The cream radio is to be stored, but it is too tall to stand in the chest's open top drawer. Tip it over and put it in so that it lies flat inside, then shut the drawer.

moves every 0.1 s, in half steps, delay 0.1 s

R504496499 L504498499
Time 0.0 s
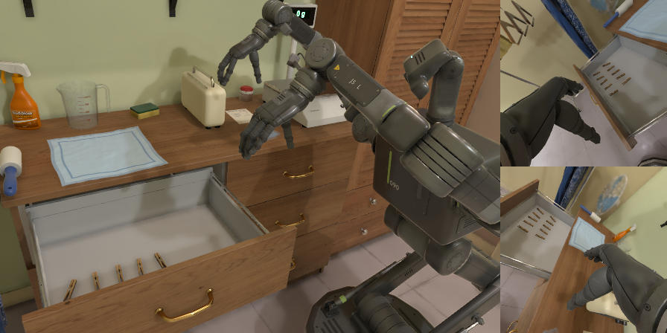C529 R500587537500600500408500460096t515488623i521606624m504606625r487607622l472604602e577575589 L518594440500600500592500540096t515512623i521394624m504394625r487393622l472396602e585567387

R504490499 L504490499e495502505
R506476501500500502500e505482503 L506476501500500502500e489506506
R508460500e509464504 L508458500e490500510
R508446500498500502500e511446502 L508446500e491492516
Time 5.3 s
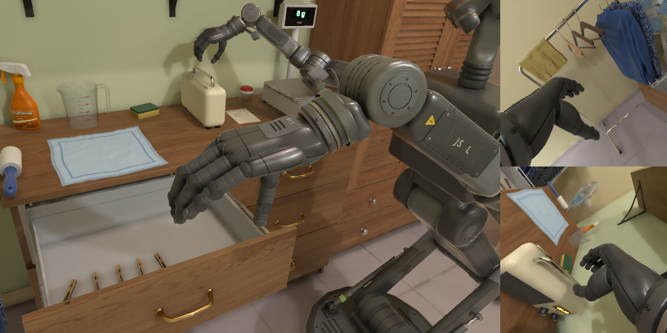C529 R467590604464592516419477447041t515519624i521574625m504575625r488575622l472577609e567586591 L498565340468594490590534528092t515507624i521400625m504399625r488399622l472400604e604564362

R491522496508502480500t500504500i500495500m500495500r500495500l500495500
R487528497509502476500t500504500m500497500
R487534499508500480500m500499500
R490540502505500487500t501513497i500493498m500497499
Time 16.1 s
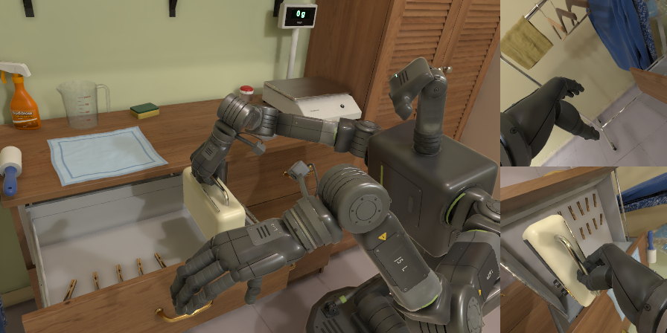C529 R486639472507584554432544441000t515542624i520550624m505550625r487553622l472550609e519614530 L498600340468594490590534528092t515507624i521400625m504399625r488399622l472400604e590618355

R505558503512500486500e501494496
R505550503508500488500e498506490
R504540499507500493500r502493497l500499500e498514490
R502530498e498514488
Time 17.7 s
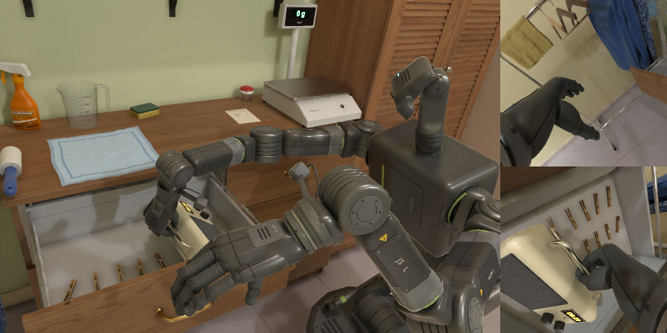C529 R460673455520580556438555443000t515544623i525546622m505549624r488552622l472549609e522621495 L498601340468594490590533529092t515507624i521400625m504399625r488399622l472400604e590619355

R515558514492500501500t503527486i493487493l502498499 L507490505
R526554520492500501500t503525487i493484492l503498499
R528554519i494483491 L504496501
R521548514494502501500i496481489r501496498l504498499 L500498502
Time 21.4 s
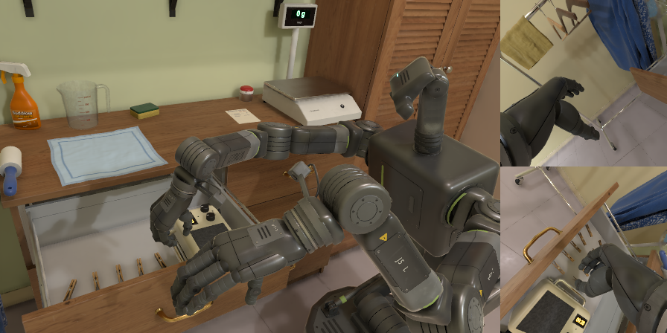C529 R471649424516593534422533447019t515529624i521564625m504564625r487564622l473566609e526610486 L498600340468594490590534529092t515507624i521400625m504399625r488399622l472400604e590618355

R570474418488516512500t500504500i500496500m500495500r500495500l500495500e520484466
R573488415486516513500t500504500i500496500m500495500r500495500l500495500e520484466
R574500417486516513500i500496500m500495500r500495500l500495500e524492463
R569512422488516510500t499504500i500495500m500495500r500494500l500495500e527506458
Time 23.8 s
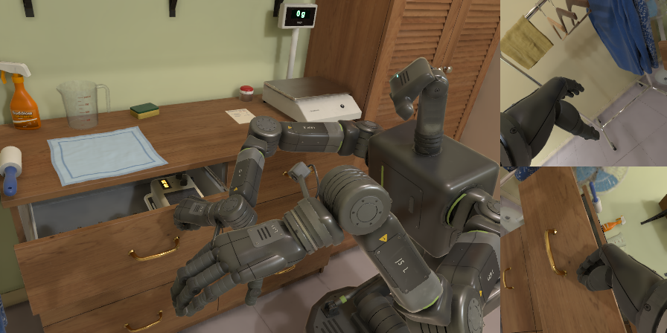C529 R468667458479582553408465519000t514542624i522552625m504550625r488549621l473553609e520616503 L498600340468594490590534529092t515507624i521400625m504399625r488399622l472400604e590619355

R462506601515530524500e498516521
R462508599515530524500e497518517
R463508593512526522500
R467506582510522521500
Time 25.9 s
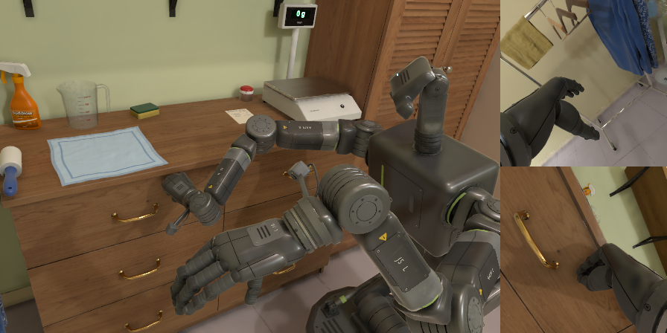C529 R453670498479567571429439536000t515540624i521552626m504552625r487554622l472555610e519621518 L498600340468594490590534528092t515507624i521400625m504399625r488399622l472400604e590618355

R547488428494486489500i500512499m500511499r500508499
R546488430492486489500r500505499e501488473 L502498502
R536490444494490491500e501488473
R526492463497492493500r500502500l500501500
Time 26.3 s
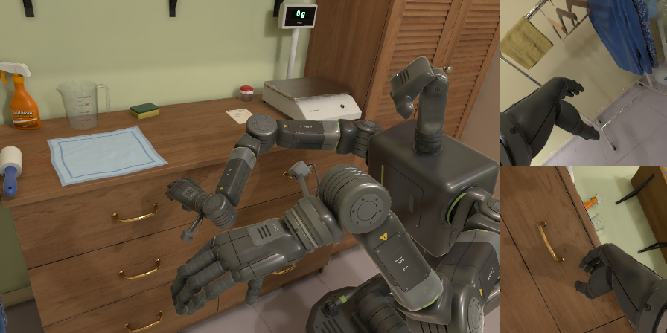C529 R461668485478572566422447532028t515525624i521569625m504568625r487568622l472571610e519619514 L498600340468594490590534529092t515507624i521400625m504399625r488399622l472400604e590618355

R513498481 L502498502
R505496495 L502496502
hold
hold
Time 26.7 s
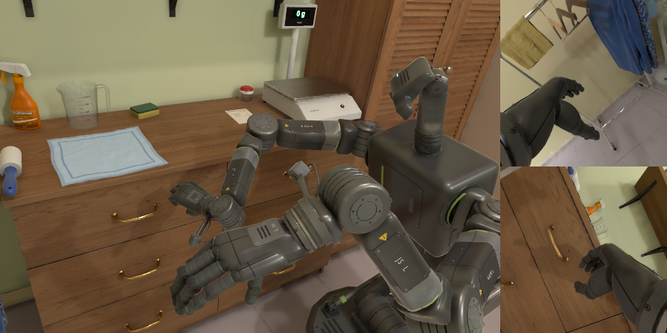C529 R464668479478574564419450530029t515524624i521569625m504569625r487570622l473572610e519618512 L498600340468594490590534528092t515507624i521400625m504399625r488399622l472400604e590618355

hold
hold
hold
R499498504
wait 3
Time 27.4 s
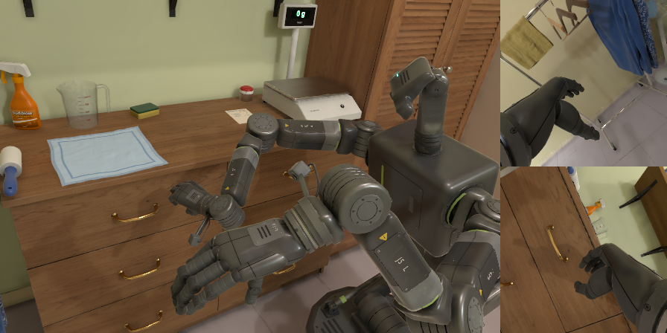C529 R464668480478574564419450530029t515524624i521569625m504569625r487570622l473572610e519617512 L498600340468594490590534529092t515507624i521400625m504399625r488399622l472400604e590618355

hold
hold
hold
hold
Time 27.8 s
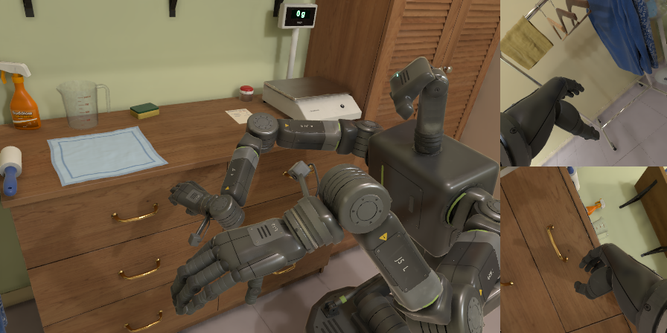C529 R464668480478574564419450530029t515524624i521569625m504569625r487570622l473572610e519617512 L498600340468594490590534528092t515507624i521400625m504399625r488399622l472400604e590618355

hold
hold
hold
hold
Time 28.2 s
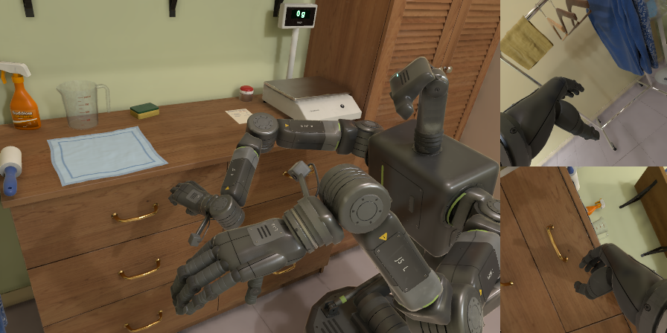C529 R464668480478574564419450530029t515524624i521569625m504569625r487570622l473572610e519617512 L498600340468594490590534528092t515507624i521400625m504399625r488399622l472400604e590618355

done
